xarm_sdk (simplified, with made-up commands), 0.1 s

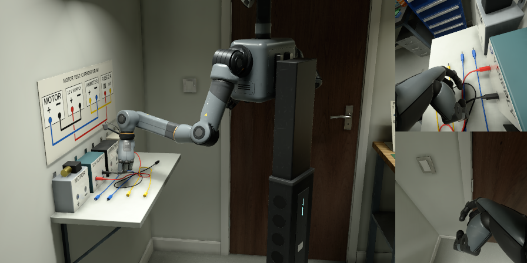R 470 -298 1113, 55 33 -76, 37 -92 -14, 11, tips 18 27 108, 26 65 109, 6 44 75, -13 40 67. L 448 470 989, 42 -15 -90, 73 -53 43, 11, tips 17 -27 107, 26 -66 109, 6 -43 75, -13 -40 67. Base. Camera -852 1542 1611, 61 -75 -27, -78 -63 -1
right.set_servo_cartesian([470.3, -297.7, 1112.7, -169.7, -39.2, 15.1])
right.set_gripper_position(98)
right.move_thumb(17.5, 27.2, 107.9)
right.move_index(25.6, 65.4, 109.0)
right.move_middle(5.6, 44.2, 74.9)
right.move_ring(-13.1, 40.3, 66.8)
left.set_servo_cartesian([447.7, 470.0, 988.9, 154.5, -6.7, 57.2])
left.set_gripper_position(102)
left.move_thumb(17.5, -26.6, 107.3)
left.move_index(25.7, -65.8, 109.3)
left.move_middle(5.6, -43.4, 75.0)
left.move_ring(-13.1, -40.1, 66.7)
base.move(0.0, 0.0, 0.0)

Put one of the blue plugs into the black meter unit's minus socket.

right.set_servo_cartesian([471.2, -297.2, 1112.4, -169.7, -39.2, 15.1])
right.set_gripper_position(99)
right.move_thumb(17.4, 27.1, 107.9)
right.move_index(25.5, 65.6, 109.4)
right.move_middle(5.6, 44.2, 75.0)
right.move_ring(-13.1, 40.3, 67.3)
left.set_servo_cartesian([448.8, 470.6, 988.0, 154.6, -6.5, 57.1])
left.set_gripper_position(103)
left.move_thumb(17.4, -26.5, 107.2)
left.move_index(26.1, -66.4, 108.7)
left.move_middle(5.6, -43.5, 74.6)
left.move_ring(-13.3, -40.3, 66.1)
